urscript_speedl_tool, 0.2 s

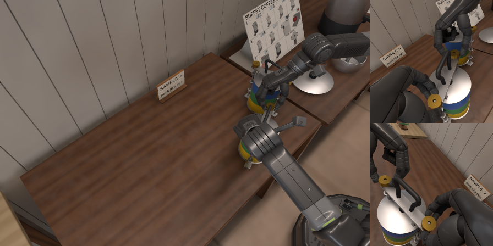R 280 697 579, -1 95 -31, -100 1 7, 25, tips 15 26 124, 24 67 125, 6 66 125, -10 40 66, -21 39 59. L 216 695 449, 33 94 11, 30 1 -95, 21, tips 16 -27 124, 24 -64 126, 6 -63 125, -10 -43 56, -22 -42 50. Base. Camera 883, -1 81 59, 100 1 0

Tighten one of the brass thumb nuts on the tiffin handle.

speedl(in_tool([0.000, 0.000, 0.000, 0.00, 0.00, 0.00]), a=5) # right
rq_move(233) # right
set_thumb([0.003, 0.040, -0.009]) # right
set_index([-0.006, -0.019, -0.006]) # right
set_middle([0.000, -0.016, -0.007]) # right
set_ring([0.000, 0.000, -0.007]) # right
set_little([0.000, 0.000, 0.000]) # right
speedl(in_tool([0.000, 0.000, 0.000, 0.00, 0.00, 0.00]), a=5) # left
rq_move(240) # left
set_thumb([0.000, 0.000, 0.000]) # left
set_index([0.000, 0.000, 0.000]) # left
set_middle([0.000, 0.000, 0.000]) # left
set_ring([0.000, 0.000, 0.000]) # left
set_little([0.000, 0.000, 0.000]) # left
set_base([0.000, 0.000, 0.00])
